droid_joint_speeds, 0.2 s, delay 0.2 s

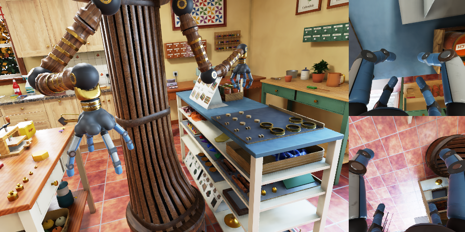R joints -62 -48 69 123 45 -98 -81, 376 -507 154, 0 0 -100, 0 100 0, 195, tips 0 -110 179, 109 0 179, 0 109 179, -109 0 179. L joints 40 14 45 105 -12 -114 -80, 180 748 148, -1 1 -100, -99 -16 1, 78, tips 0 49 179, 49 0 179, 0 -49 179, -49 0 179. Torso joints 642. Base. Camera 1030 -733 505, -71 62 -33, 68 73 -9

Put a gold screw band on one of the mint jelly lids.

[0.00, 0.00, 0.00, 0.00, 0.00, 0.00, 0.00, 0.00, 0.000, 0.000, 0.000, 0.000, 0.000, 0.000, 0.000, 0.000, 0.000, 0.000, 0.000, 0.000, -0.77, -0.07, 0.48, 0.13, -0.01, 0.00, 0.32, 0.60, 0.000, 0.000, 0.000, 0.000, 0.000, 0.000, 0.000, 0.000, 0.000, 0.000, 0.000, 0.000, -0.001, 0.000, 0.000, 0.00]
